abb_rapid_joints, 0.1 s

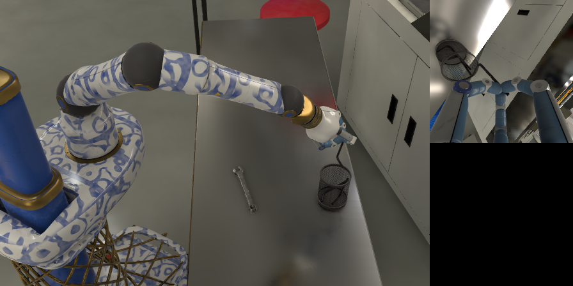R joints 103 51 47 88 -19 18 -19, 353 -601 949, 56 -40 -73, 50 -54 68, 0, tips 0 -7 131, 8 3 133, -9 3 133. Torso joints 516. Camera -619 -870 1855, 60 42 -68, 52 -85 -5
MoveAbsJ [103.3,50.7,47.2,87.9,-19.4,18.1,-19.1], vmax, fine, tool0;
g_MoveTo 0.2;
Set_thumb [0.0,-6.7,131.2];
Set_index [8.0,3.2,132.9];
Set_middle [-8.5,3.1,132.8];
Set_torso [515.8];

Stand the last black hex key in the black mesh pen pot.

MoveAbsJ [101.9,51.1,46.3,85.1,-22.3,22.6,-22.8], vmax, fine, tool0;
g_MoveTo 0.0;
Set_thumb [0.0,-2.4,128.2];
Set_index [-2.0,-1.1,125.9];
Set_middle [1.4,-0.8,125.8];
